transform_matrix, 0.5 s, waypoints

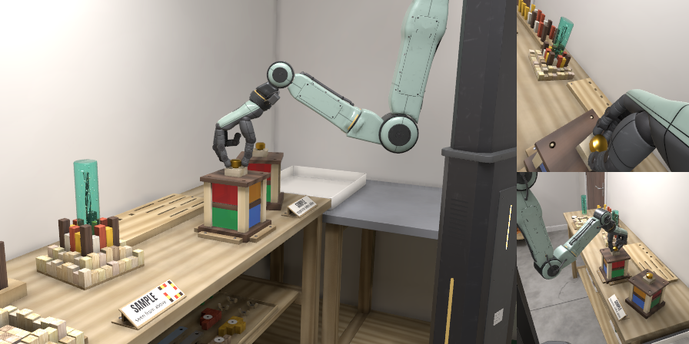R 425 344 179, 0 1 -100, 72 69 0, 26, tips 19 25 149, 32 70 151, 9 71 151, -13 49 80. Base. Camera -707 1273 467, 73 -65 -21, -67 -74 1
matrix: -0.690 0.724 -0.002 0.425 0.724 0.690 0.006 0.344 0.005 0.003 -1.000 0.179; gripper: 0.026; thumb: 0.019 0.025 0.149; index: 0.032 0.070 0.151; middle: 0.009 0.071 0.151; ring: -0.013 0.049 0.080
base: 0.000 0.000 0.000

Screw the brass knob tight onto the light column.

matrix: -0.677 0.736 -0.004 0.424 0.736 0.677 0.004 0.343 0.005 0.000 -1.000 0.179; gripper: 0.007; thumb: 0.022 0.059 0.140; index: 0.028 0.053 0.145; middle: 0.007 0.057 0.143; ring: -0.013 0.049 0.074
